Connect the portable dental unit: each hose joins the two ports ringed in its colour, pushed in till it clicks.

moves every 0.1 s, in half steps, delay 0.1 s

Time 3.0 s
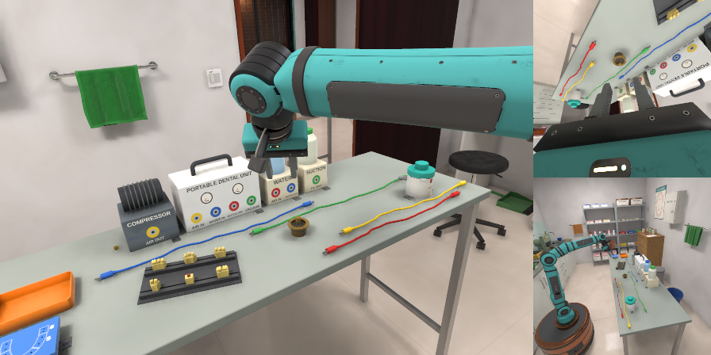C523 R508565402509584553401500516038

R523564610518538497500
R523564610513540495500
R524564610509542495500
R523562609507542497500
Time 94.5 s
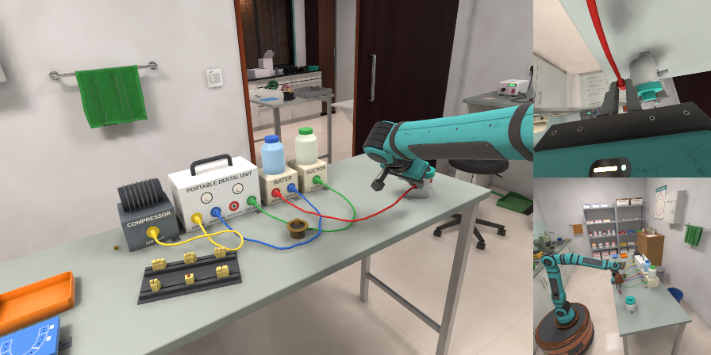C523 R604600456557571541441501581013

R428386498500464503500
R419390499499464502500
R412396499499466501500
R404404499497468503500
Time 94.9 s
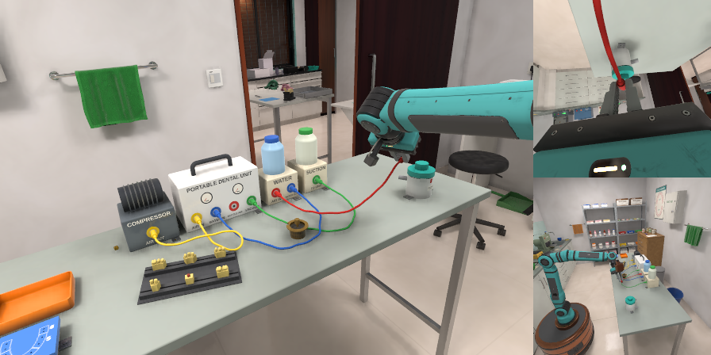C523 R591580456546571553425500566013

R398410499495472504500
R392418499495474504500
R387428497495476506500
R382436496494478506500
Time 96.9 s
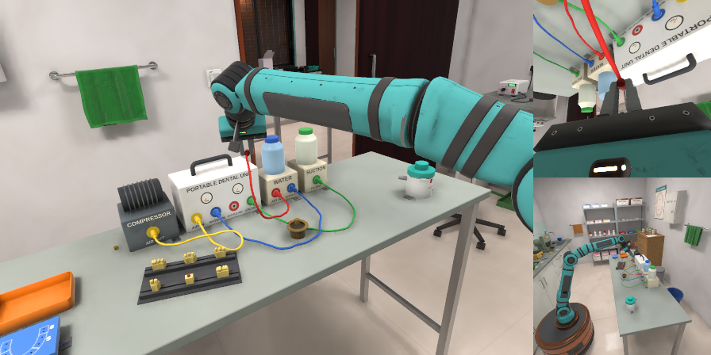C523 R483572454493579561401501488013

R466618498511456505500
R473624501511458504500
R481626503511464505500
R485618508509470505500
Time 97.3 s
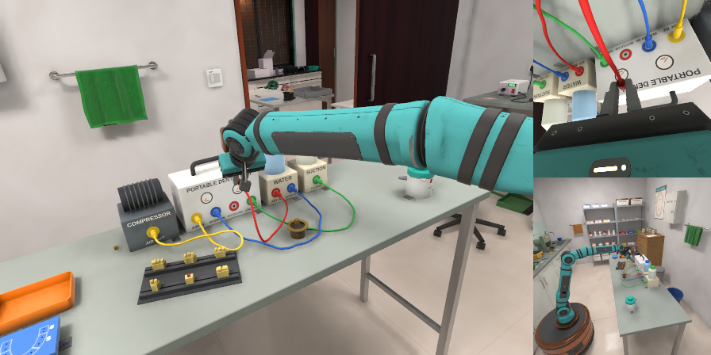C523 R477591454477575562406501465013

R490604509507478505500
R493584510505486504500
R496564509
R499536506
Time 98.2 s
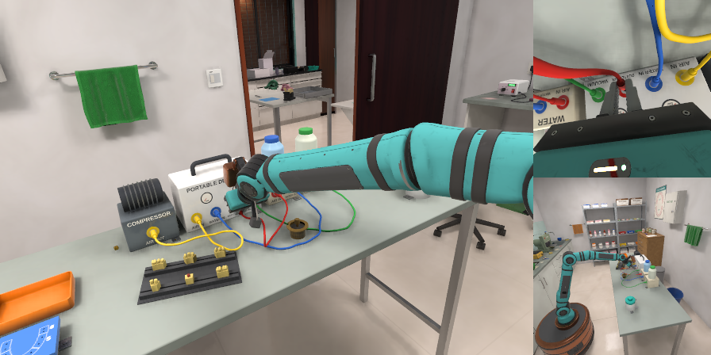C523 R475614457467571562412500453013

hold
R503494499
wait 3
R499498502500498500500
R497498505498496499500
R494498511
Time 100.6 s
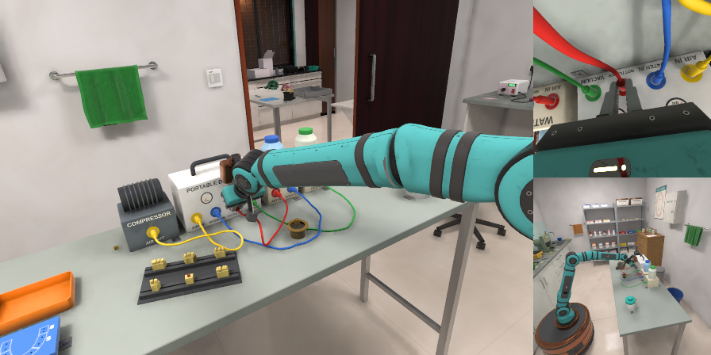C523 R472614462467573560413500452013

hold
hold
R503496499500500500525
R502496501
hold
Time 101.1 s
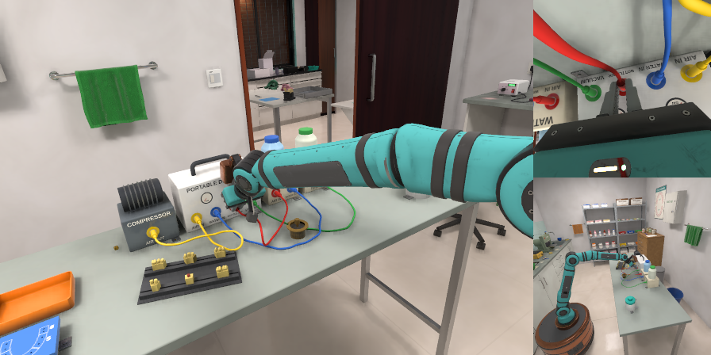C523 R472614462466573560413500451013

hold
hold
hold
hold
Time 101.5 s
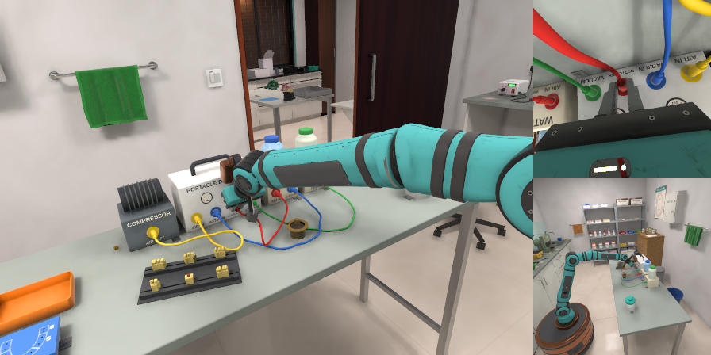C523 R472613462466573560413500451028

hold
hold
R508474490
R513450480498500499500
R520420463
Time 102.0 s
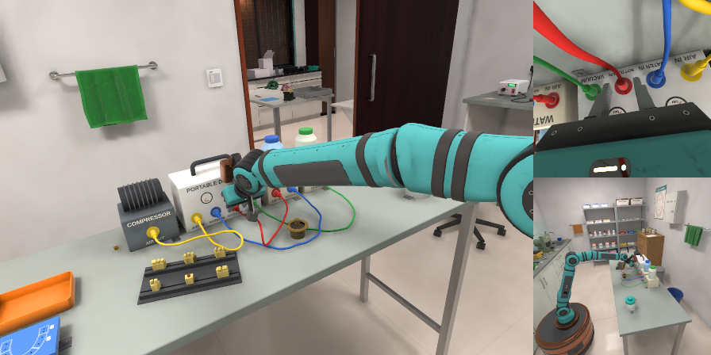C523 R472610461467573560413500451038

R526406453495500497500
R532400442493500496500
R539402435491500495500
R541406427490500494500
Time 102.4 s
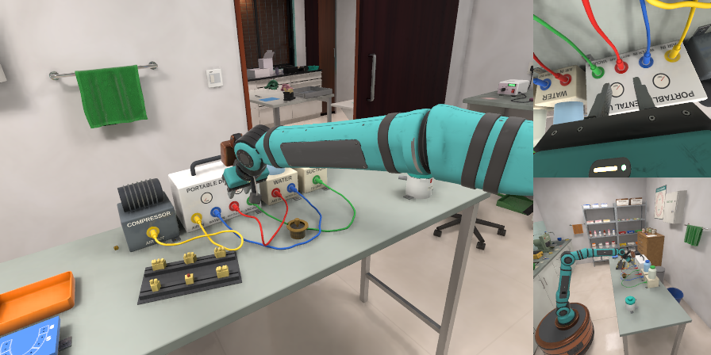C523 R478594451468576557413500451038

R543414423490500494500
R541428427490500494500
R538442432491500495500
R531456444491500495500
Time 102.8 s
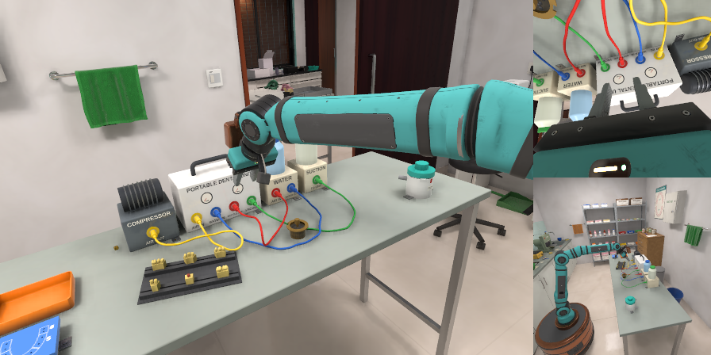C523 R484581440470580553413500451038

R524470456
R516482475
R509492489498500499500
hold
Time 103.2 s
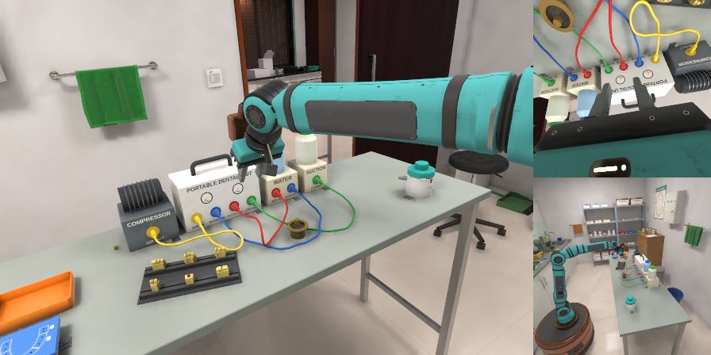C523 R488577433472582551413500451038

hold
hold
R504496497
hold
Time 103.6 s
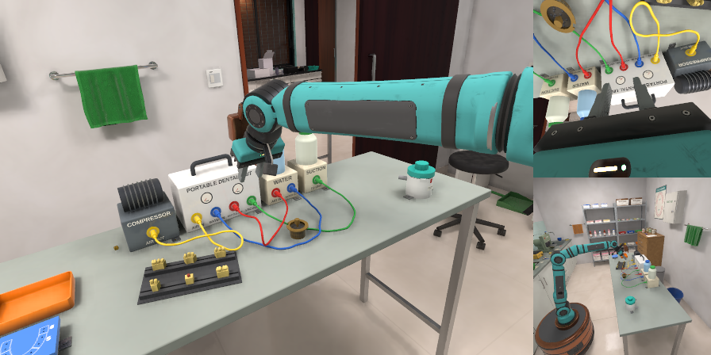C523 R488577433472582550413500451038

hold
hold
hold
hold
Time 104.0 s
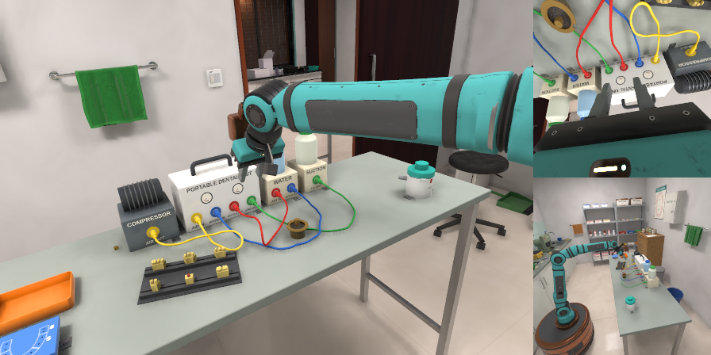C523 R488577433472582550413500451038

hold
hold
hold
hold
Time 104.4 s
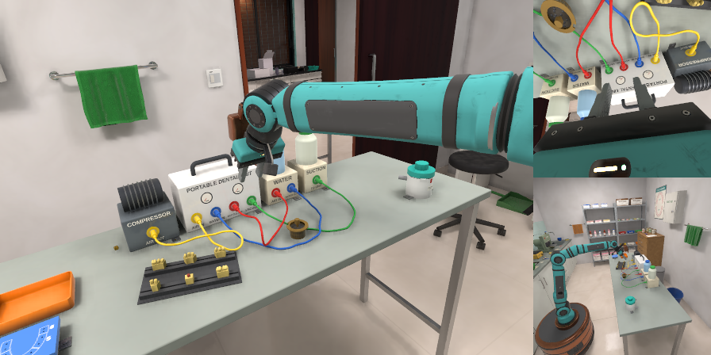C523 R488577433472582550413500451038

done
